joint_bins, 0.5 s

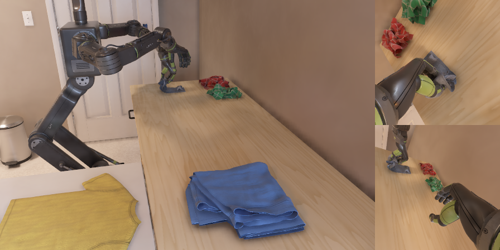R joints 84 71 -72 112 97 -55 -6, 476 -232 1031, 12 13 -98, 69 71 18, 43, tips 15 18 124, 21 76 125, 4 76 125, -12 76 122, -28 78 109. L joints 89 41 -105 103 75 -68 55, 454 159 843, -41 9 -91, -89 16 42, 8, tips 17 -29 125, 22 -54 126, 4 -51 127, -13 -48 122, -28 -49 110. Torso joints 393. Base. Camera 227 -1776 1423, 17 90 -41, 98 -19 -2

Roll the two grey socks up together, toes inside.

128 128 128 128 128 128 128 114 128 128 128 128 128 128 128 128 128 128 128 128 128 128 128 121 91 135 51 193 80 74 0 128 127 127 128 128 128 128 128 128 128 128 128 128 128 128 128 128 128 128
